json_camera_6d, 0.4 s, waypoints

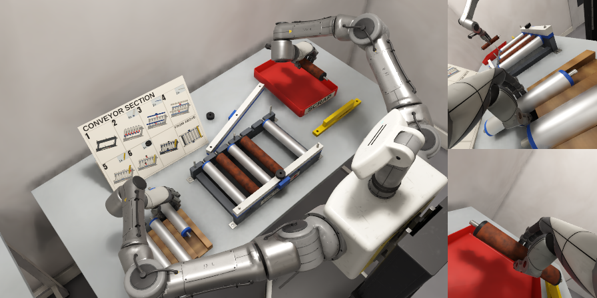R 337 -371 1670, 26 38 89, 72 -69 8, 33, tips 14 25 134, 25 74 135, 7 74 135, -11 75 131. L -197 220 1411, 15 54 83, -76 60 -26, 42, tips 14 -21 134, 25 -80 135, 7 -80 135, -11 -81 131. Base. Camera 1303, -3 -58 -82
{"right": {"position": [0.337, -0.371, 1.670], "rotation": [-0.640, -0.620, 0.453, 0.723, -0.686, 0.082], "gripper": 0.033, "thumb": [0.014, 0.025, 0.134], "index": [0.025, 0.074, 0.135], "middle": [0.007, 0.074, 0.135], "ring": [-0.011, 0.075, 0.131]}, "left": {"position": [-0.197, 0.220, 1.411], "rotation": [0.638, 0.590, -0.495, -0.756, 0.601, -0.257], "gripper": 0.042, "thumb": [0.014, -0.021, 0.134], "index": [0.025, -0.080, 0.135], "middle": [0.007, -0.080, 0.135], "ring": [-0.011, -0.081, 0.131]}, "base": [0.000, 0.000, 0.000]}

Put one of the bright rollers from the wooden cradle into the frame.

{"right": {"position": [0.360, -0.382, 1.738], "rotation": [-0.643, -0.613, 0.459, 0.710, -0.702, 0.056], "gripper": 0.018, "thumb": [0.019, 0.067, 0.116], "index": [0.023, 0.051, 0.127], "middle": [0.006, 0.061, 0.130], "ring": [-0.011, 0.068, 0.130]}, "left": {"position": [-0.197, 0.222, 1.411], "rotation": [0.639, 0.588, -0.496, -0.754, 0.606, -0.254], "gripper": 0.046, "thumb": [0.013, -0.017, 0.134], "index": [0.025, -0.080, 0.136], "middle": [0.007, -0.080, 0.135], "ring": [-0.012, -0.081, 0.131]}, "base": [0.000, 0.000, 0.000]}
